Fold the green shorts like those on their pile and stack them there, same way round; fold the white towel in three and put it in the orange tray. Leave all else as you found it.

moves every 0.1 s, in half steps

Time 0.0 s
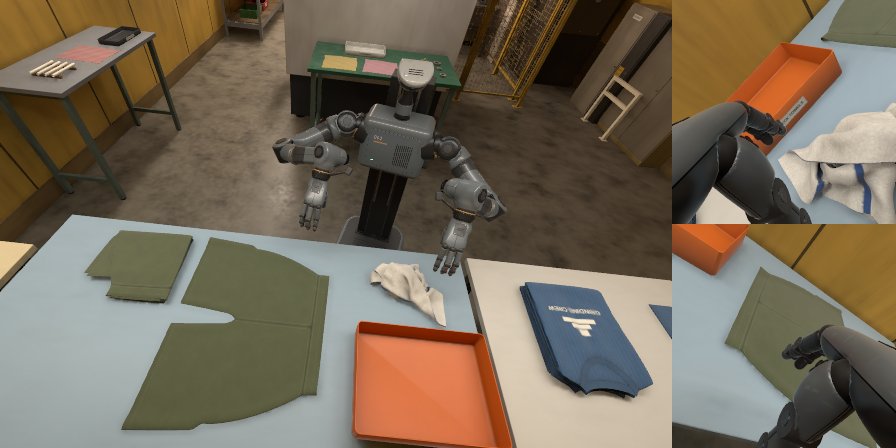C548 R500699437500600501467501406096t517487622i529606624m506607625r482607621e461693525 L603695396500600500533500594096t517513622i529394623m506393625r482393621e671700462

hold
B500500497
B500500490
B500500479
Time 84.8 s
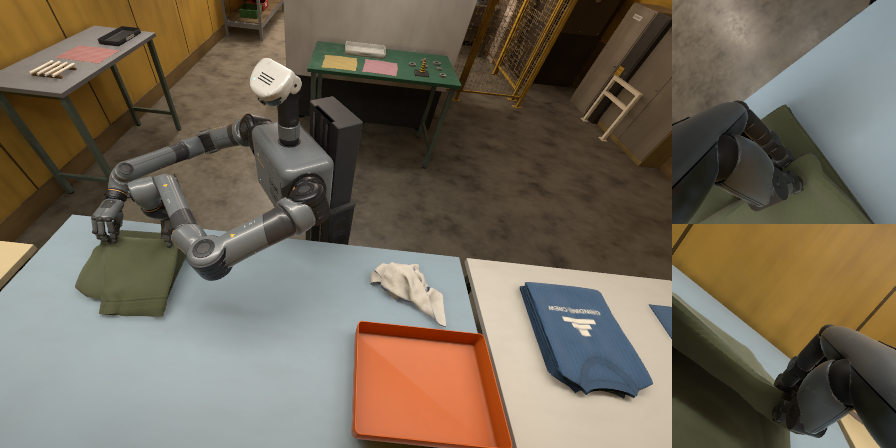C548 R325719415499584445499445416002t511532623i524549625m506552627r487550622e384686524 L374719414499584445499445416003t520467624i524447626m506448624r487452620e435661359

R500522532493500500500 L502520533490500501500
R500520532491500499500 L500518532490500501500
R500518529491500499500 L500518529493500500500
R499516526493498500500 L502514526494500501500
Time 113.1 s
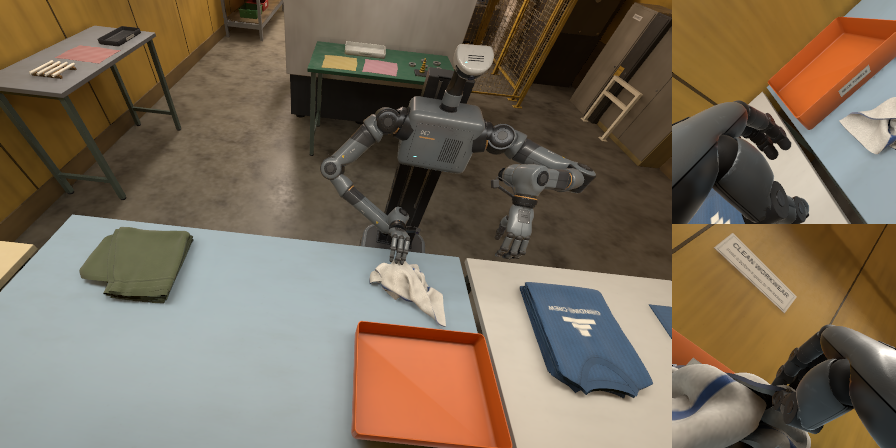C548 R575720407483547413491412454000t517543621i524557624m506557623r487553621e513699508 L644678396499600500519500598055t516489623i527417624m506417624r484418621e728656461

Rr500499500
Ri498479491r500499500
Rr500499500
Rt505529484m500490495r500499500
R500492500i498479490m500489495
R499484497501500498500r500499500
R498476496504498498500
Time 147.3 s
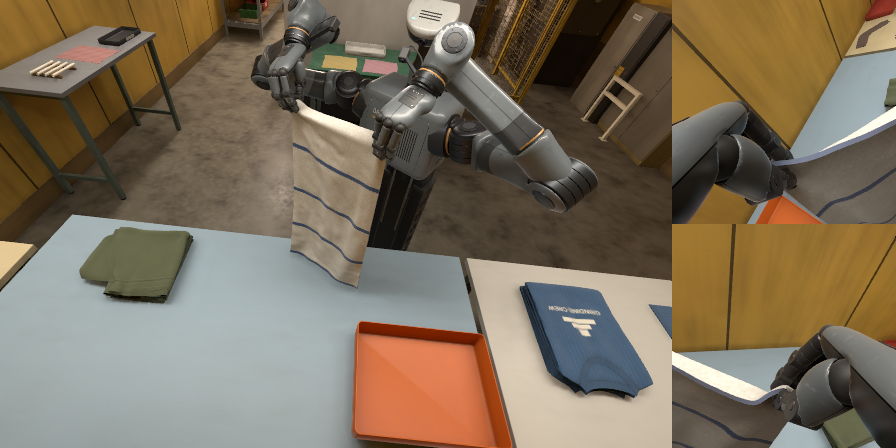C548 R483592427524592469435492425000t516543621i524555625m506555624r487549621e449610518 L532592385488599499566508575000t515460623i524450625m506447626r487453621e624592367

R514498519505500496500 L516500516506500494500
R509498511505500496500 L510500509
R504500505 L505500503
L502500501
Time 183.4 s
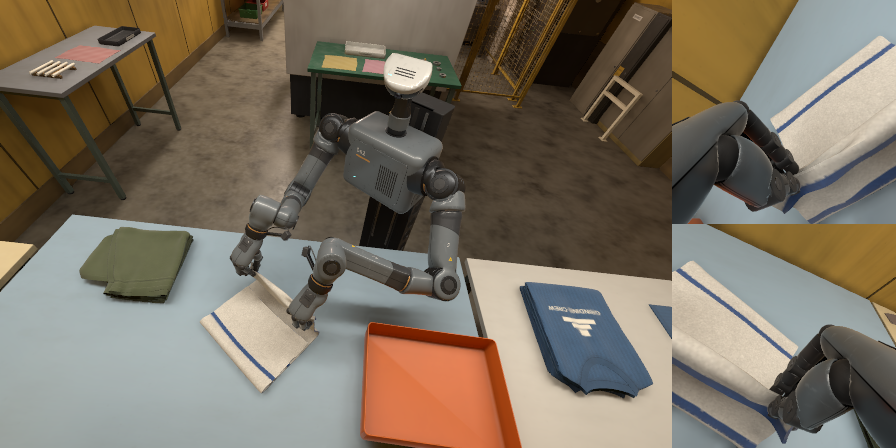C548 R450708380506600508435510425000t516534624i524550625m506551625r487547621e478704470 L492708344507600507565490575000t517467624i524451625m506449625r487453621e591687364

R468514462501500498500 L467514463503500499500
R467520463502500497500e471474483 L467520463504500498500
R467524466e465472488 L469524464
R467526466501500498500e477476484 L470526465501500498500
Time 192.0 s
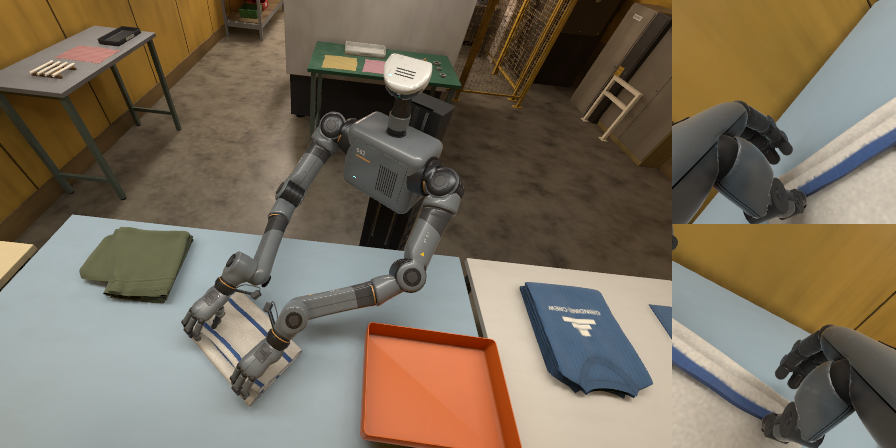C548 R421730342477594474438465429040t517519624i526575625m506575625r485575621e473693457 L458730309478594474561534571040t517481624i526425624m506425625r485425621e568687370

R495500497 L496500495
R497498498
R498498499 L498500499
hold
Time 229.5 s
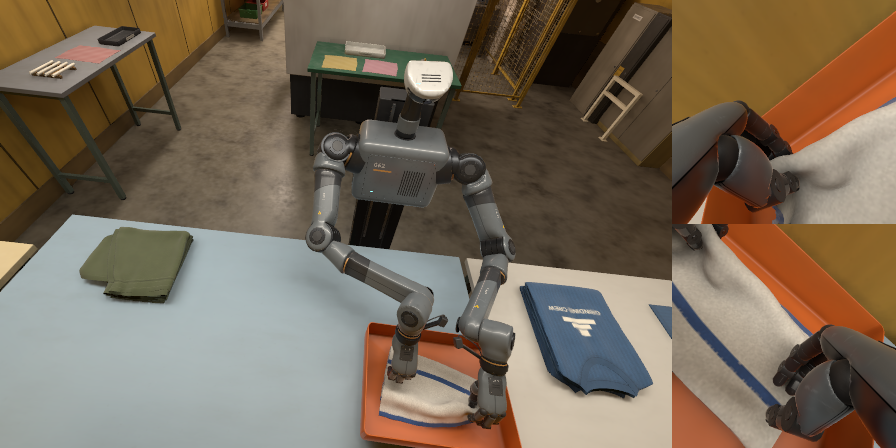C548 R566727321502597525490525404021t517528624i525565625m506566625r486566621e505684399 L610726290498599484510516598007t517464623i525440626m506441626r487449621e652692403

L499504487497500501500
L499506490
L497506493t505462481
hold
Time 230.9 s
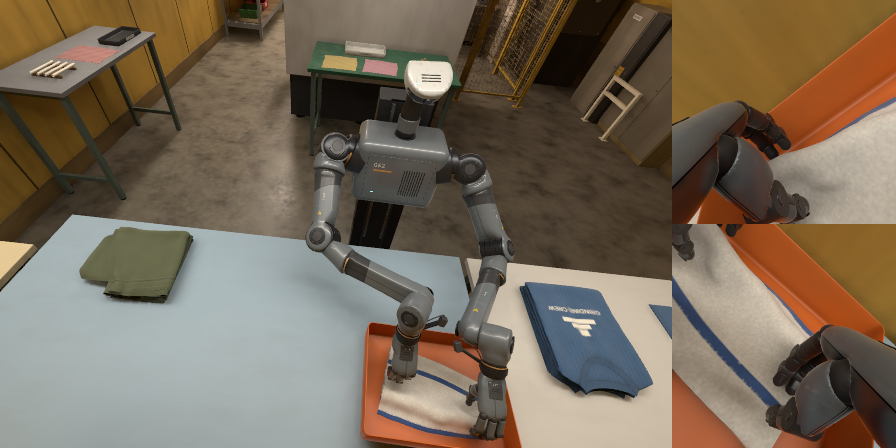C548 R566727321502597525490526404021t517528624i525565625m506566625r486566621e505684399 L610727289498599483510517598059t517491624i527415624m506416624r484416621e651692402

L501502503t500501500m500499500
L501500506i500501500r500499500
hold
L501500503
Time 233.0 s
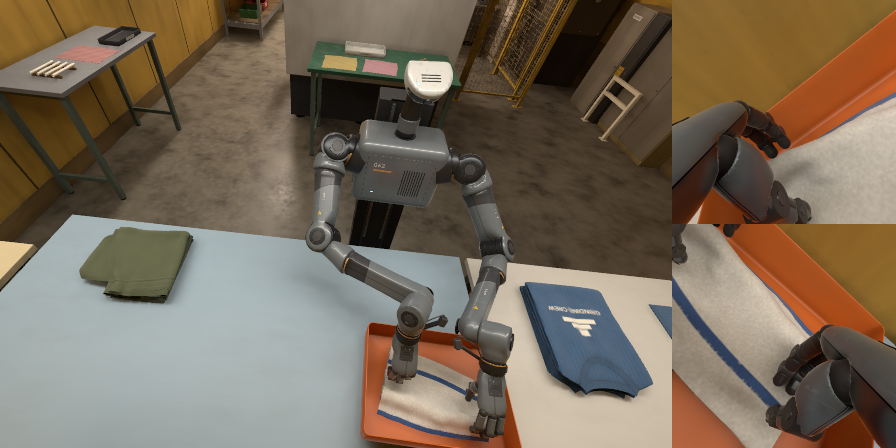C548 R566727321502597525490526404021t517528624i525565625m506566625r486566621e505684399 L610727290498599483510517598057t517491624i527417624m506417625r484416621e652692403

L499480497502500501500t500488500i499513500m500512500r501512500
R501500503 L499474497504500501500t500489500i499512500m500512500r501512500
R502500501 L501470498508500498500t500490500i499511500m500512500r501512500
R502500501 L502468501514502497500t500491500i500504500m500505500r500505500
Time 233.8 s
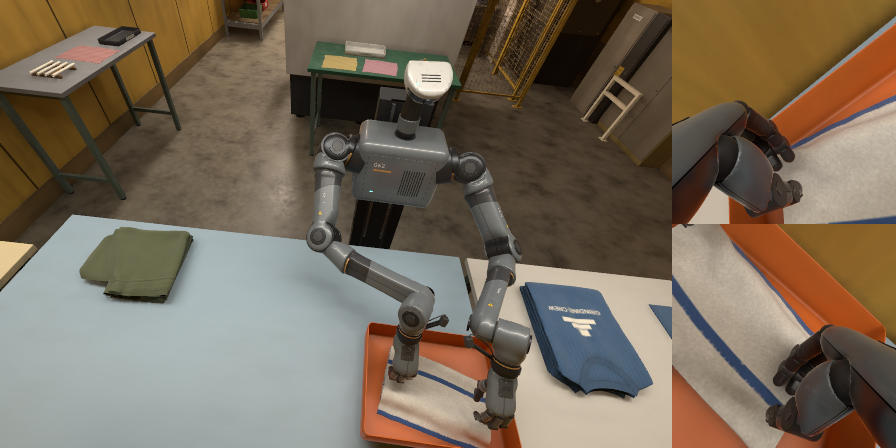C548 R566728321502597525490526404021t517528624i525565625m506566625r486566621e506684399 L611718293500600503511497599018t517470623i525435624m506435624r486434621e651685396

R504498501 L504504529523500498500t500494498i500503499m500502499
R506500499 L506506531523500498500t501486496i499507498m500504499
R506500499 L504510529518500498500t500502501i500499501m500499501
R504500501 L504516527514500497500m500498501
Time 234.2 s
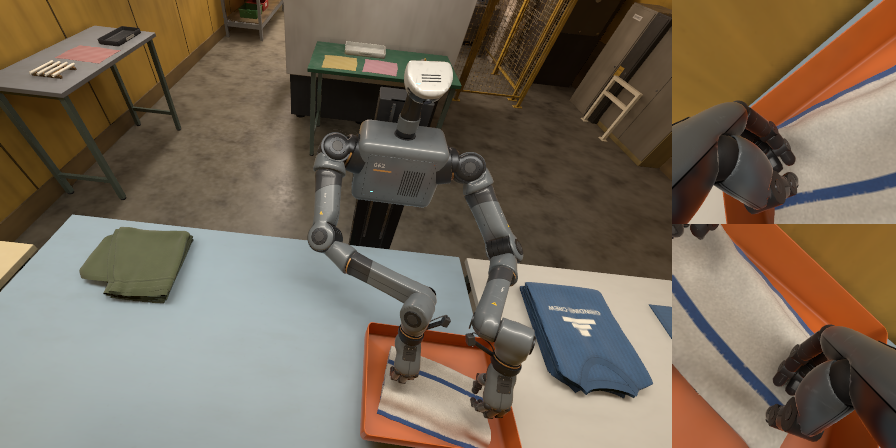C548 R568727321502597525490526404021t517528624i525565625m506566625r486566621e507684398 L612720300501599517510483598012t517466622i525438624m506436624r486434621e651684396

R504500501 L504524522513500499500
L504528519513500499500
R503502499 L503528514508500498500t500501500
R503502499 L500526507506500499500
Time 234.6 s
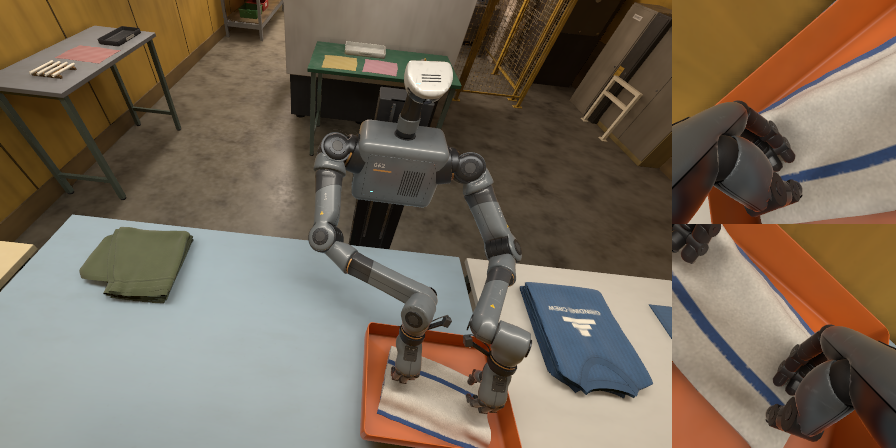C548 R568728321502597525490526404021t517528624i525565625m506566625r486566621e507683398 L613725304502597525510475596020t517472624i525435625m506435625r486434621e651685397

R503502499 L498518503
L499512502
hold
L500502500
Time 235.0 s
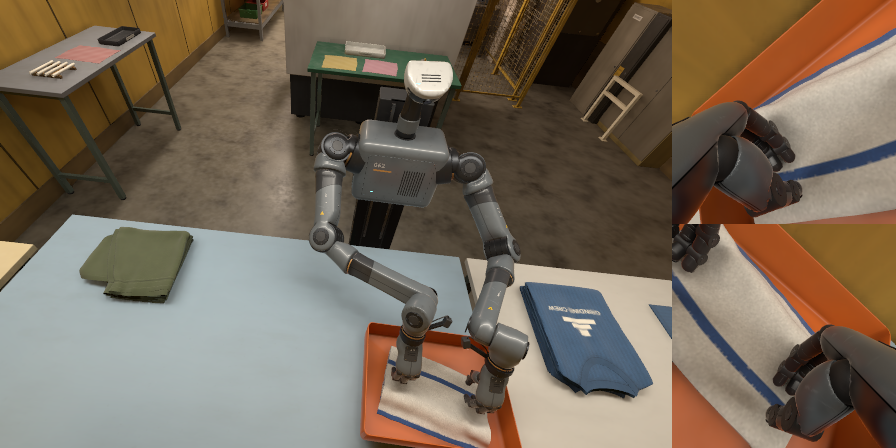C548 R569728321502597525490525404021t517528624i525565625m506566625r486566621e508683398 L613728304502597525510475596020t517472624i525435625m506435625r486434621e650686397

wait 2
L500500500
R500504500 L500504500
R500506500 L500508500
R502508501 L499508502
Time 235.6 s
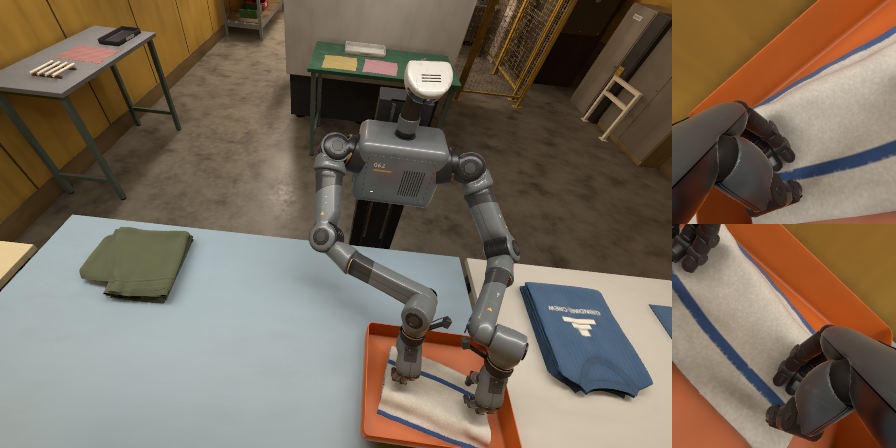C548 R569729321502597525490526404021t517528624i525565625m506566625r486566621e508684398 L613729304502597525510474596020t517472624i525435625m506435625r486434621e650686397

R502508501 L499508502
R500508500 L500508500
R500506500 L500506500
R500506500 L500506500
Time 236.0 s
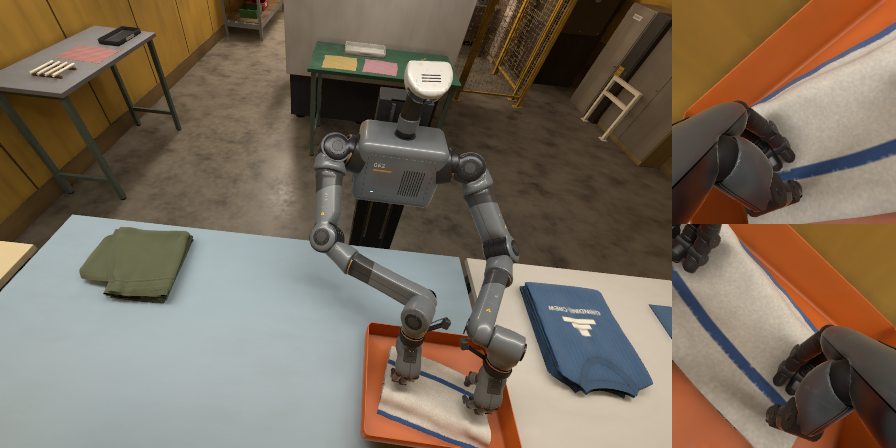C548 R569731321503597525490526404021t517528624i525565625m506566625r486566621e508684399 L612730304502597525510475596020t517472624i525435625m506435625r486434621e650687397

R500506500 L502506501
R500504500 L502506501
R499504502 L500504500
R499506502 L500506500
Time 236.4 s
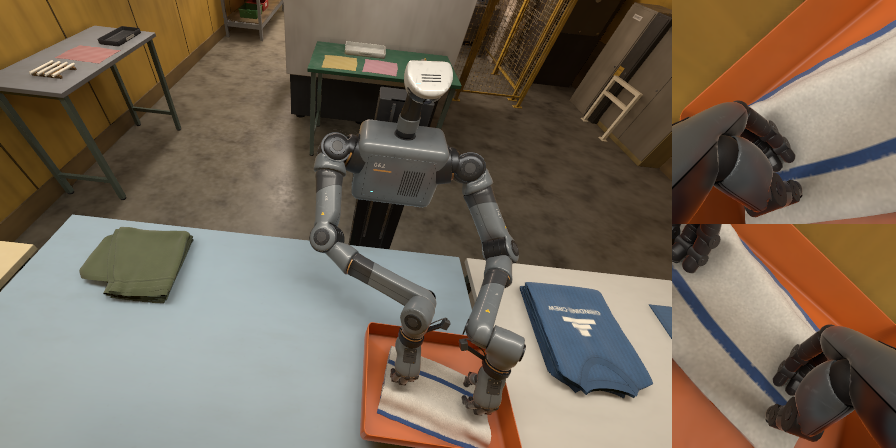C548 R569732321502597525490525404021t517528624i525565625m506566625r486566621e508684399 L612732304502597525510475596020t517472624i525435625m506435625r486434621e650687397

R500506500 L500506500
R500498500 L500498500
Li500499500
hold
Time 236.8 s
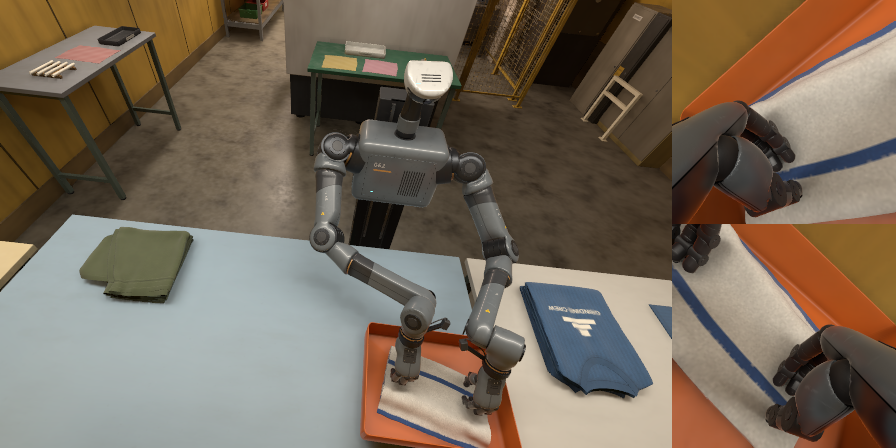C548 R569731321502597525490525404021t517528624i525565625m506566625r486566621e508684399 L612731304502597525510475596020t517472624i525435625m506435624r486434621e650687397

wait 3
L501500503
R499502502 L499502504
R498502503 L500502507
R497502505 L498502511
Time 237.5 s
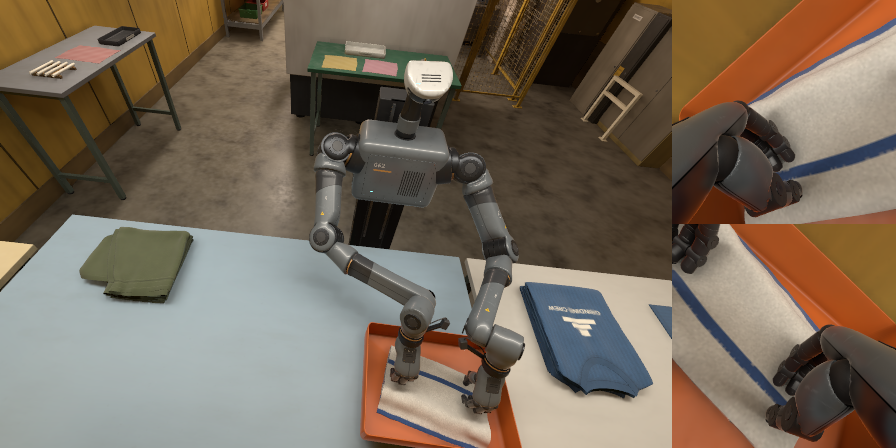C548 R569732321503597525490525404021t517528624i525565625m506566625r486566621e508685399 L612732305502597525510475596020t517472624i525434625m506435625r486434621e650687398

R496502507 L497502515
R494502508i500501500 L496500517
R494502508 L496500517i500500499
R496500507 L496502517
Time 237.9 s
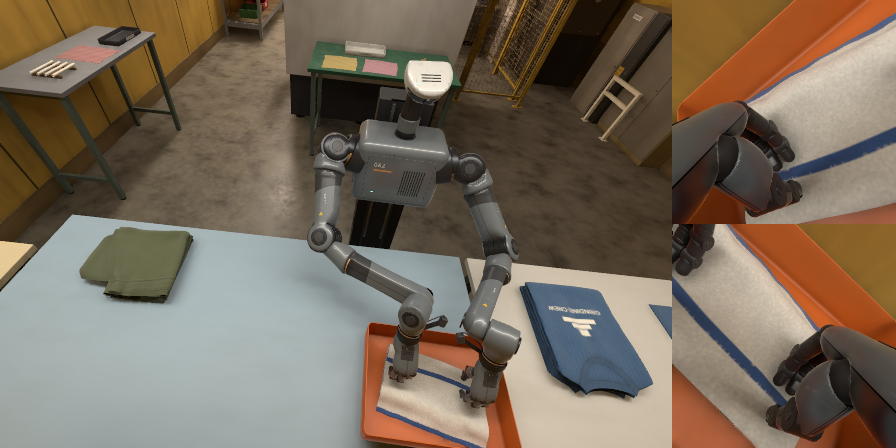C548 R568732323502597525490525404021t517528624i525566625m506566625r486566621e506686400 L612732309502597525510475596020t517472624i525434624m506435625r486434621e652689400

R496500507 L496502517
R496502507 L498502518
R496502507 L498502518i500500501
R494502508 L498502518
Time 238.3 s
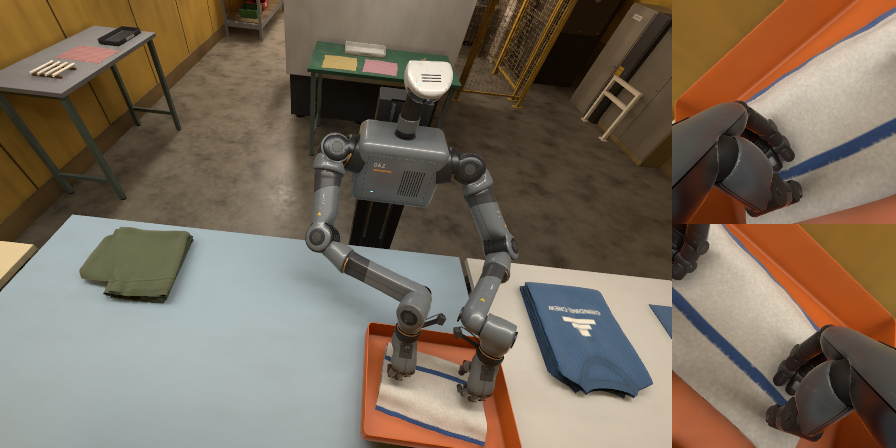C548 R567732324502597525490525404021t517528624i525566625m506566625r486566621e505687401 L611732312502597525510475596021t517472624i525434625m506435624r486434621e654690403

R494502508 L498502518
R496500507 L496500517
R496502507 L496502517
R493502507 L498502518
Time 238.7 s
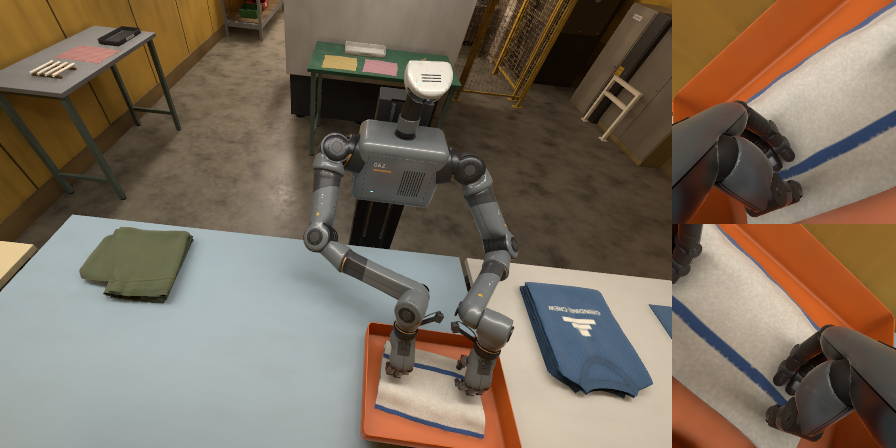C548 R566732326502597525490525404021t517528624i525566625m506566625r486566621e503688402 L610732316502597525510475596021t517472624i525434625m506435624r486434621e655692405

R494502508 L497502519i500501500
R496500507 L497502519
R496502507 L496502517
R496502507 L496502517
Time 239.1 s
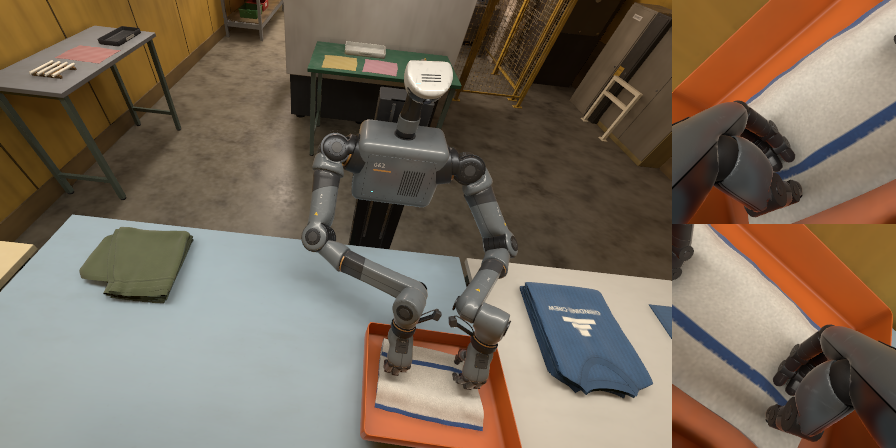C548 R564732327502597525490525404021t517528624i525566625m506566625r486566621e502689402 L610732320502597525510475596020t517472624i525434625m506435624r486434621e657693408

R496502507i500499500 L496502517
R496500507i500499500 L499502516
R496502507i500501500 L498502513
R497502505i500501500 L499502509i500501499
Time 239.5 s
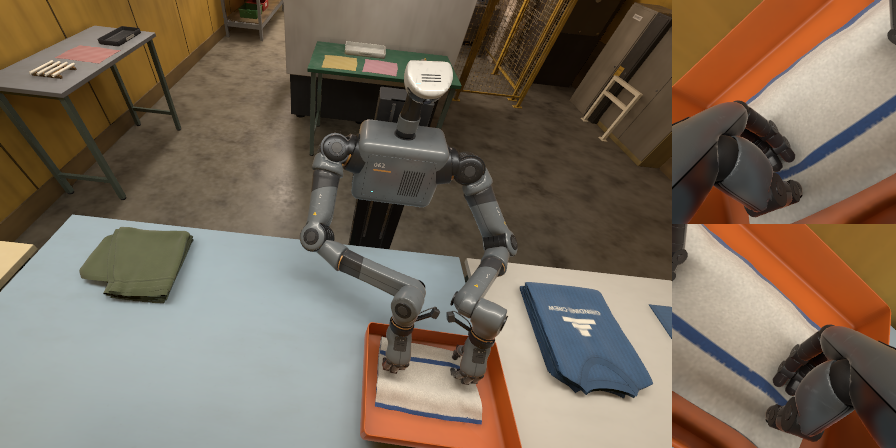C548 R564732329502597525490525404021t517528624i525565624m506566625r486566621e501690403 L609732323502597525510475596020t517472624i525435625m506435624r486434621e658694410

Rm500500499 L498502506
hold
Lm500499500
hold
Rm500500501 Li500500501
R500496500 L500496500m500499501
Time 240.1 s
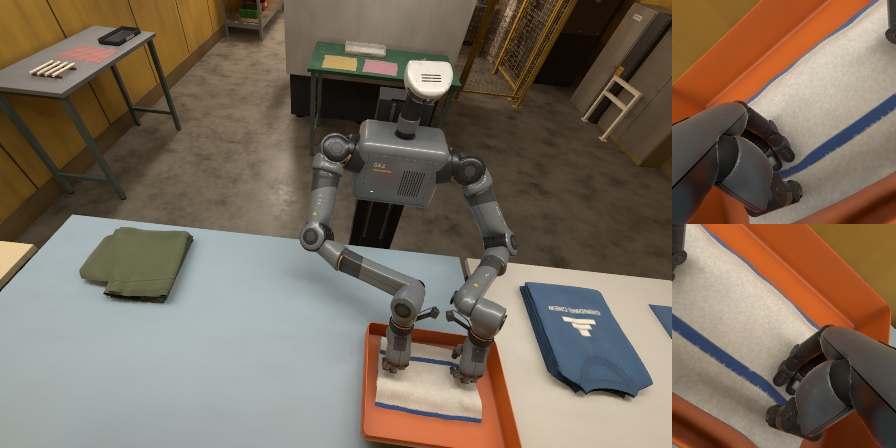C548 R563732329502597525490525404021t517528624i525565624m506565624r486566621e500690403 L609732324502597525510475596020t517472624i525435625m506434624r486434621e658694410

R500486500i500501501 L500486500501500498500
R498472499 L500470500
R498456496 L501454498
R496442492498500499500 L503442495497500501500m500501500
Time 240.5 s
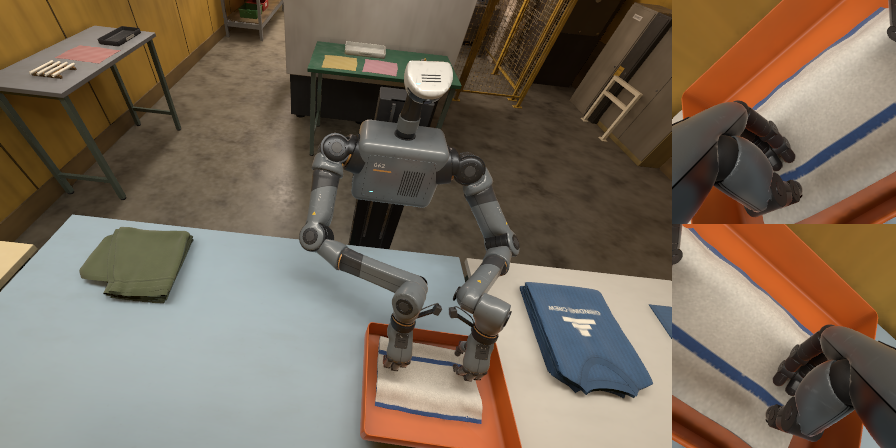C548 R563725328503597525490525404021t517528624i525566625m506565625r486566621e500688402 L609725323503597525510475596021t517472624i525435625m506434625r486434621e658692409

R491430489493500500500i500499499 L511430488494500501500
R480434487492500502500 L518434481493500500500
R471452485492500502500 L525450478492500502500
R462468484493500500500 L536468476492500502500
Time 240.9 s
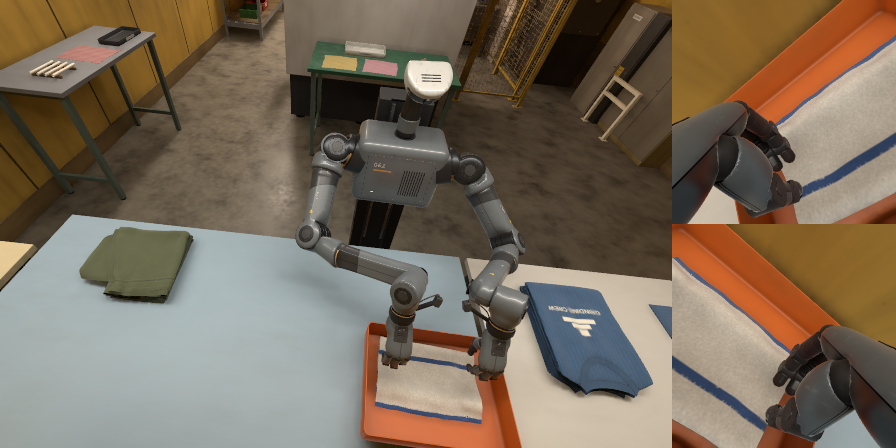C548 R558712325502598519490519402021t517528624i525565624m506565625r486566621e497685400 L614712319502598520510480597020t517472624i525435625m506434625r486434621e660689406

R451478484493500500500 L549478473493500500500
R439480483492500502500 L563480470493500500500
R429484484492500502500e452494511 L570484468492500502500
R425488483493500500500 L574488468490500501500
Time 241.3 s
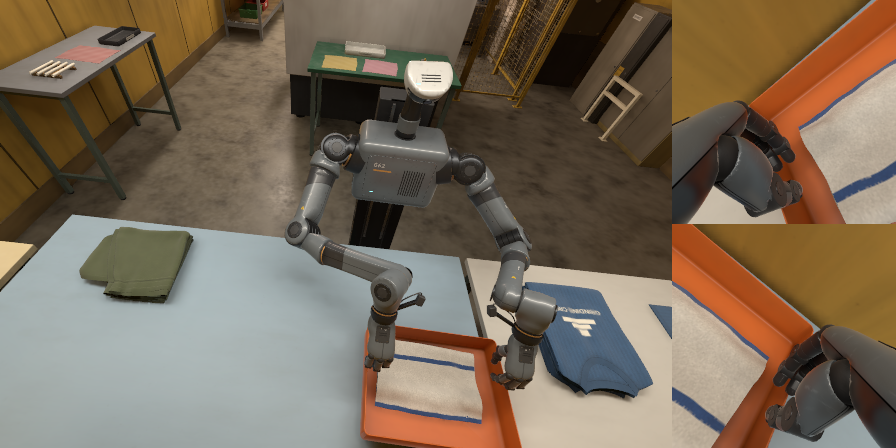C548 R544708321502599513490513401021t517528624i525565624m506565625r486566621e489684402 L628708312502599514510486598020t517472624i525435625m506434625r486434621e664685407

R426492484493500500500 L576492469492500502500
R429494484492500502500 L574494468492500502500
R432498483492500502500 L569498469493500500500
R435502485494500501500 L565502471493500500500
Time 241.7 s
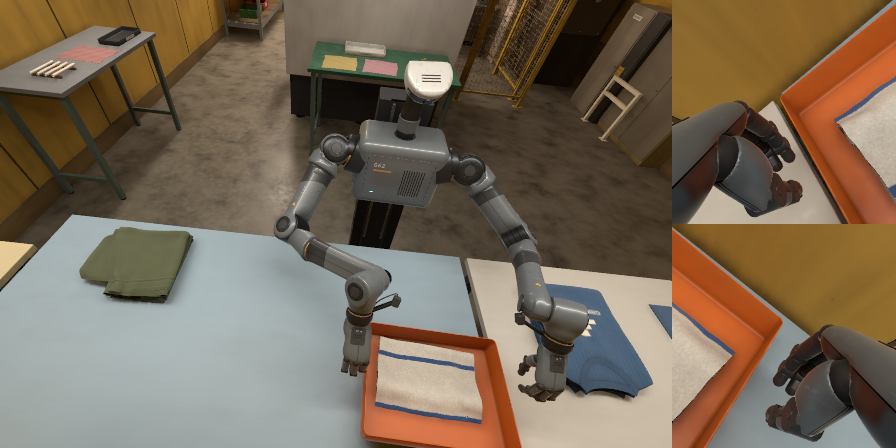C548 R529708317501600507490507401021t517528624i525565624m506565625r486566621e480684406 L644708305501600509511491599020t517472624i525435625m506435625r486434621e667683408

R434506484494500501500 L566504470493500500500
R436508484494500501500 L565508471493500500500
R436512484494500501500 L563510470493500500500
R440514486494500501500 L562512472494498501500
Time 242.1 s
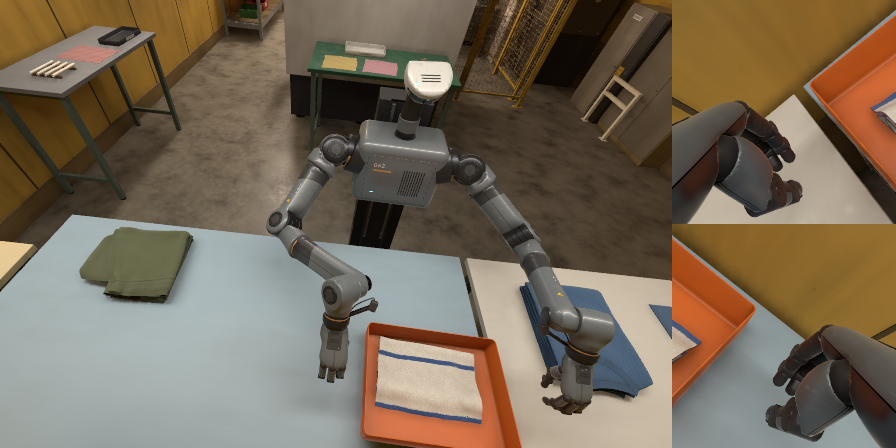C548 R515710313500600503490503401021t517528624i525565624m506565625r486566621e474684411 L658710298501600504511496599020t517472624i525435625m506435625r486434621e668681407

R444514486496500499500 L557514476494498501500
R455514491496500499500 L546512482496500499500
R466510494e482496512 L533510486496500499500
R479506495 L521506490
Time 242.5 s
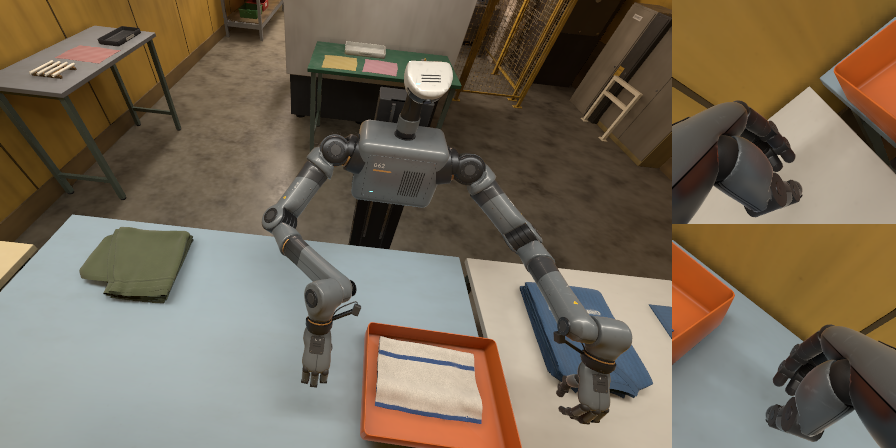C548 R506712311500600501490501401021t517528624i525565624m506565625r486566621e469684414 L667712294500600501510499599020t517472624i525435625m506435625r486434621e668679406

hold
hold
hold
R511496505 L489496505
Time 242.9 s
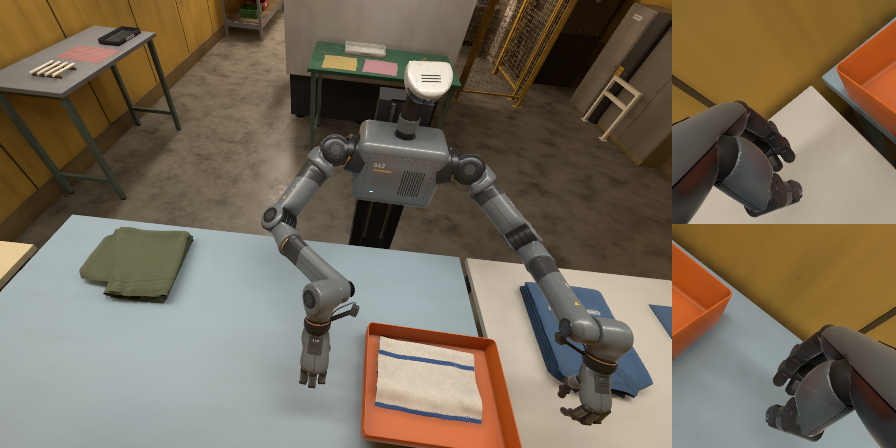C548 R506712311500600501490501401021t517528624i525565624m506565625r486566621e469684414 L667712294500600501510499599020t517472624i525435625m506435625r486434621e668679405

R524492507 L479492510503500499500
R538488508503500499500 L466488515
R550486512504500501500 L452486521506500499500
R561484517506500502500 L443486527506500499500
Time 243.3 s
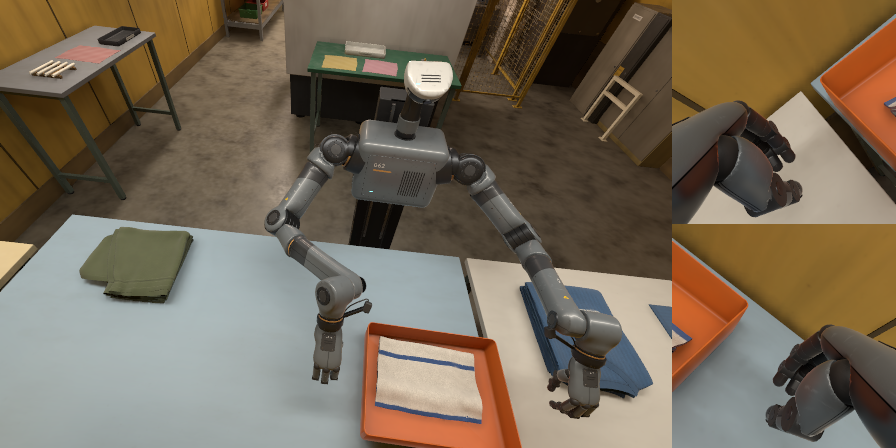C548 R515710313500600503490503401021t517528624i525565624m506565625r486566621e472684412 L659710298501600503510496599020t517472624i525435625m506435625r486434621e668680407

R569484520507500500500 L436484531506500499500e503506509
R573488520506500499500 L433488532507502500500e503504507
R573492520506500499500 L434492533507502500500
R573496520508500498500 L432498534510500499500
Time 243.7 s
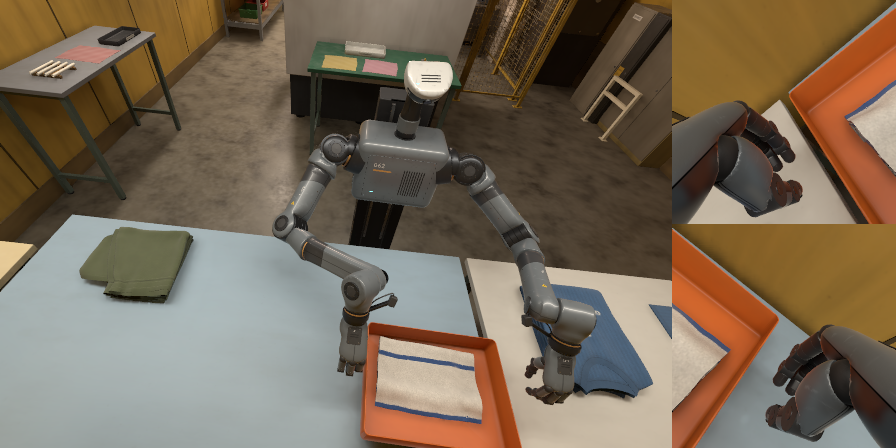C548 R531708318501600508490508401021t517528624i525565624m506565625r486566621e478684407 L644708305501600508511492599020t517472624i525435625m506435625r486434621e669682409

R578500521510500499500 L429500534510500499500
R579504522510500499500 L428502536510500499500
R579506522510500499500 L427506537510500499500
R575508524510500499500e544494481 L429508537510500499500
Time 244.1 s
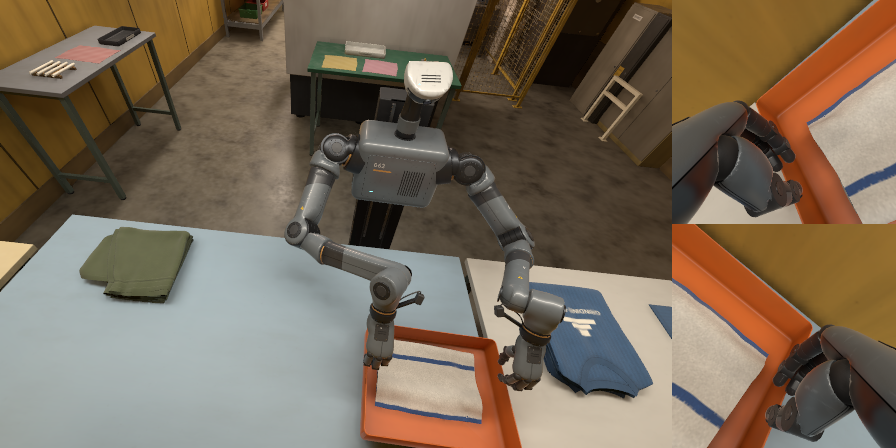C548 R548709323501599516489516402021t517528624i525565624m506565625r486566621e489685403 L628708313502599515510485598020t517472624i525435625m506435625r486434621e666684408

R573510525510500499500 L432510536513500499500
R563514521511500498500 L442514533511500498500
R554520520508500498500 L451522527510500499500
R544540517508500498500 L460542524509500501500
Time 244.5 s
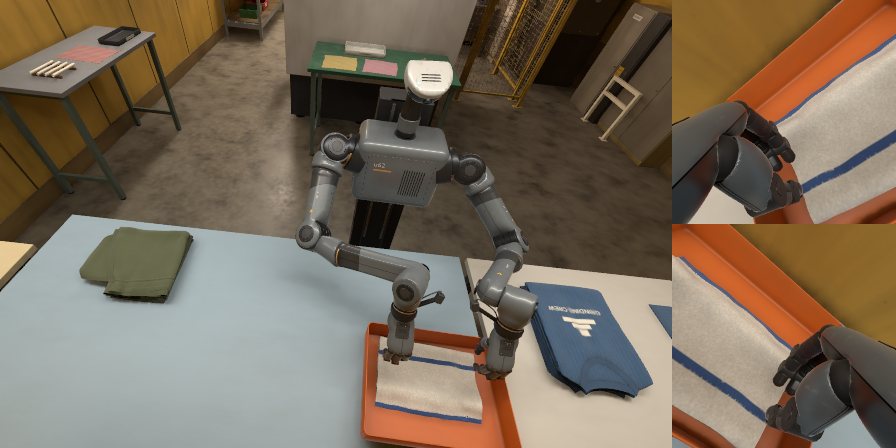C548 R561712328502597522490523403021t517528624i525565624m506565625r486566621e498684400 L616713320503597523510477597020t517472624i525435625m506435625r486434621e662687407

R533562515 L469560520507502500500
R519566508503500499500 L483566510
R506558502 L493558503
R500544500 L500544500
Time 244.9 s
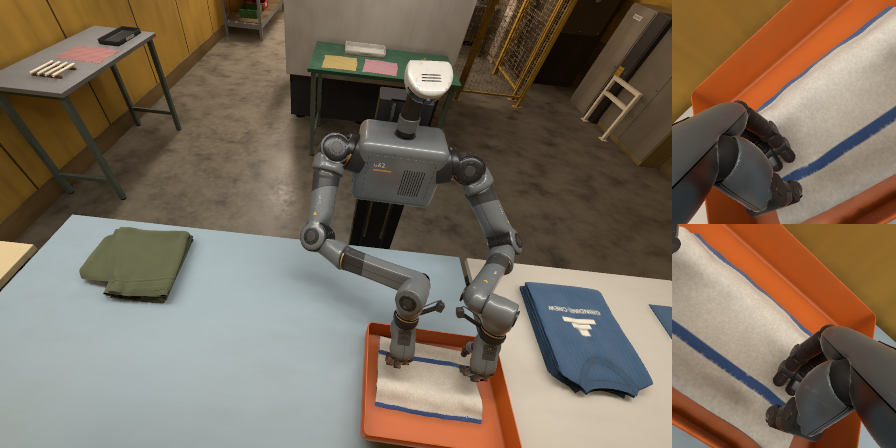C548 R565726330502597525489525404021t517528624i525565624m506565625r486566621e501688402 L613726323503597525511474596020t517472624i525435625m506435625r486434621e660691409

R497530501 L502532501
R499516502 L500516500
hold
R500500500
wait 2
R500502500 L500502500
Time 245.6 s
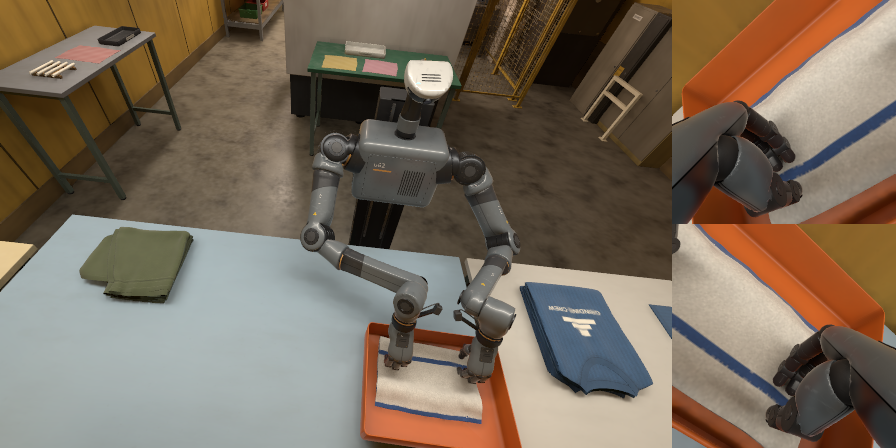C548 R565729330502597525489525404021t517528624i525565624m506565625r486566621e501690403 L613729323503597525511475596020t517472624i525435625m506435625r486434621e660692410

R500506500 L500506500
R500510500 L500510500
R500510500 L500510500
R500508500 L499508502
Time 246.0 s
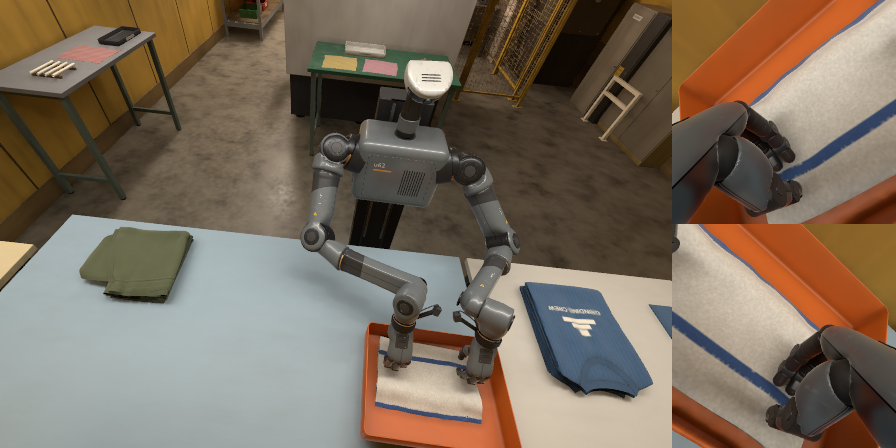C548 R565731330502597525489525404021t517528624i525565624m506565625r486566621e501690404 L613731322503597525511475596020t517472624i525435625m506435625r486434621e659693411

R500506500 L499506502
R500504500 L499506502
R500504500 L500506500
R500504500 Lm500500499
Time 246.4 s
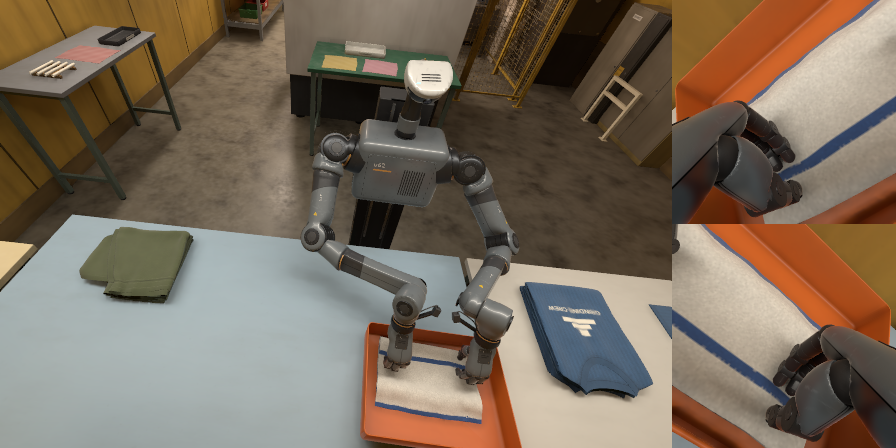C548 R565732330502597525489525404021t517528624i525565624m506565625r486566621e501690404 L613732323503597525511475596020t517472624i525435625m506435625r486434621e659693411

R500500500 L500500500i500499499
Ri500501501
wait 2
Li500499501
Ri500501500
Rm500501500 L500500500
R498500499 Lm500500501
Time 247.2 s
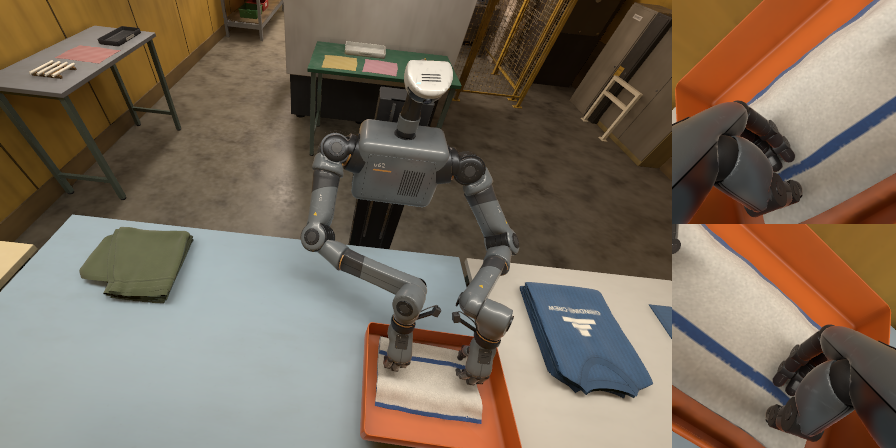C548 R565732330502597525489525404021t517528624i525565625m506565624r486566621e501690404 L613732323503597525511475596020t517472624i525435625m506435624r486434621e659693411

R499500494 L499502497
R498502492 L500502493
R499502490 L499502490
R499500487 L498502489m500499500
